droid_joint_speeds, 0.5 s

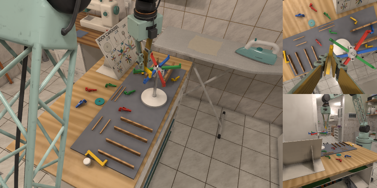R joints 7 25 89 0 64 -58, 798 -93 1165, 3 0 -100, 78 -63 2, 12. Torso joints 60. Base. Camera 70 -247 1726, 68 15 -72, 24 -97 3

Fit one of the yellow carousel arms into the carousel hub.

[-0.06, 0.39, -0.59, 0.03, 0.27, -0.55, 1.00, 0.000, 0.000, 0.000, 0.000]
